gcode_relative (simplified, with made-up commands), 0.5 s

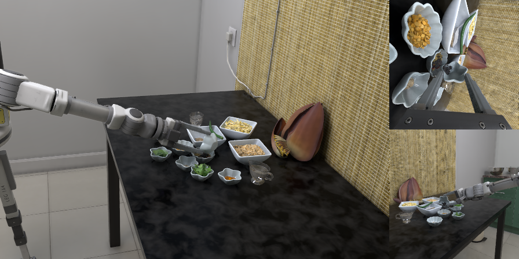R 381 743 79, 7 93 -36, -14 37 92, 54. Camera 1501 261 713, -83 34 -44, 34 94 6

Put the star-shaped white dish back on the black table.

G91 G1 X-6.7 Y-1.1 Z4.8 A2.4 B-8.5 C2.5 S44.2
